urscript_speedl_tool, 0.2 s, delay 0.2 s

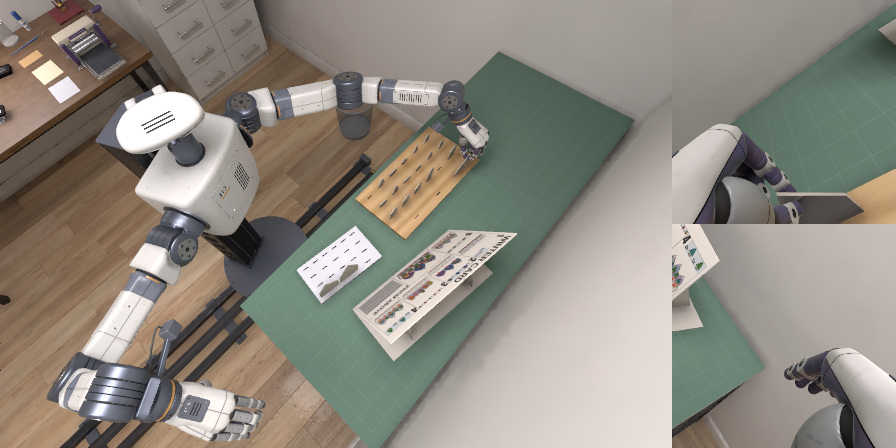R -258 713 -52, 0 100 0, 95 0 -32, 96, tips 15 -12 123, 21 106 124, 4 106 125, -13 107 122, -28 104 102. L 369 973 652, 7 100 -7, -77 9 63, 0, tips 15 -39 124, 16 -55 126, 7 -44 74, -10 -40 66, -22 -38 59. Base. Camera 1877, -7 92 39, 100 8 0

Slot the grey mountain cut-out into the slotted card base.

speedl(in_tool([0.000, 0.000, 0.000, 0.00, 0.00, 0.00]), a=5) # right
rq_move(0) # right
set_thumb([0.000, 0.000, 0.000]) # right
set_index([0.000, 0.000, 0.000]) # right
set_middle([0.000, 0.000, 0.000]) # right
set_ring([0.000, 0.000, 0.000]) # right
set_little([0.000, 0.000, 0.000]) # right
speedl(in_tool([0.000, -0.003, -0.034, 0.00, 0.00, 0.00]), a=5) # left
rq_move(255) # left
set_thumb([0.000, -0.020, -0.010]) # left
set_index([0.003, 0.023, -0.013]) # left
set_middle([0.000, -0.001, -0.010]) # left
set_ring([0.000, -0.001, -0.012]) # left
set_little([0.004, -0.005, -0.011]) # left
set_base([0.000, 0.000, 0.00])
